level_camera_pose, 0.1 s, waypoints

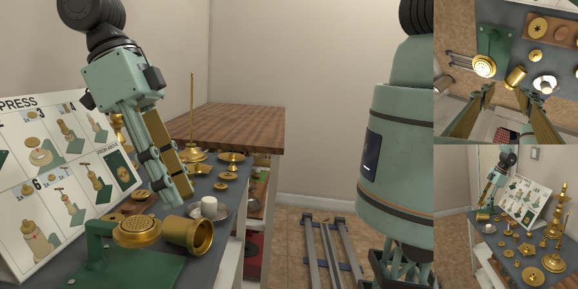R -66 217 492, 44 87 -20, 17 14 98, 62. Camera 344, 1 26 96, 100 -3 0
R483554373544587480517514598062

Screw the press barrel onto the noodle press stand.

R485556375548584474534509594062
